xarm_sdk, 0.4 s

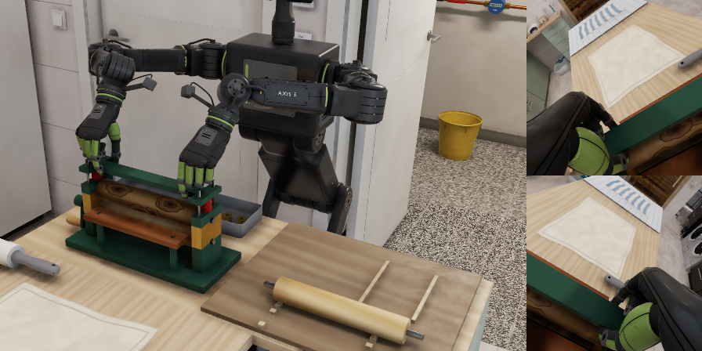R 615 -152 1056, 0 13 -99, 100 -2 0, 18, tips 15 24 124, 15 69 126, 7 44 73, -10 41 65, -21 39 59. L 619 74 1056, 0 -12 -99, -100 3 0, 18, tips 15 -25 124, 15 -71 125, 6 -44 73, -10 -40 66, -21 -39 59. Base. Camera 1625 722 1648, -82 -39 -42, -45 90 3
right.set_servo_cartesian([615.0, -151.8, 1055.9, 179.9, -7.4, 88.9])
right.set_gripper_position(158)
right.move_thumb(15.1, 23.6, 124.5)
right.move_index(14.9, 69.3, 125.5)
right.move_middle(6.6, 43.5, 72.7)
right.move_ring(-9.8, 40.6, 64.8)
right.move_little(-21.1, 39.4, 58.6)
left.set_servo_cartesian([619.5, 74.3, 1056.3, -179.8, -6.8, -91.5])
left.set_gripper_position(157)
left.move_thumb(15.0, -24.6, 124.2)
left.move_index(15.1, -71.2, 125.3)
left.move_middle(6.3, -43.5, 73.3)
left.move_ring(-9.6, -40.1, 65.9)
left.move_little(-21.2, -39.4, 58.9)
base.move(0.0, 0.0, 0.0)

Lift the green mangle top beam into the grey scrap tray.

right.set_servo_cartesian([614.9, -151.4, 1056.0, 179.9, -7.4, 88.9])
right.set_gripper_position(17)
right.move_thumb(18.1, 54.6, 113.5)
right.move_index(19.9, 36.9, 113.4)
right.move_middle(6.7, 43.6, 68.6)
right.move_ring(-9.8, 40.6, 60.7)
right.move_little(-20.2, 40.5, 55.1)
left.set_servo_cartesian([619.5, 74.7, 1056.5, -179.8, -6.8, -91.5])
left.set_gripper_position(13)
left.move_thumb(17.6, -54.6, 113.2)
left.move_index(20.0, -38.6, 113.4)
left.move_middle(6.3, -43.6, 68.1)
left.move_ring(-9.6, -40.0, 60.7)
left.move_little(-20.6, -39.5, 55.8)
base.move(0.2, 0.0, 0.0)
